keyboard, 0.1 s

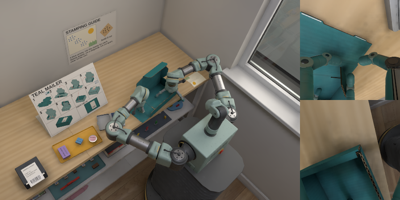R 309 1491 1212, 11 96 28, -11 29 -95, 142, tips 0 -109 127, 94 55 129, -96 56 128. L 69 1489 1066, -8 96 27, -97 -1 -25, 40, tips 0 28 133, 24 -14 132, -25 -13 133. Base. Camera 2360, 9 79 60, 99 -11 0

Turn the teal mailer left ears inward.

R> x1 L> d13 r1 w2 q3 l2
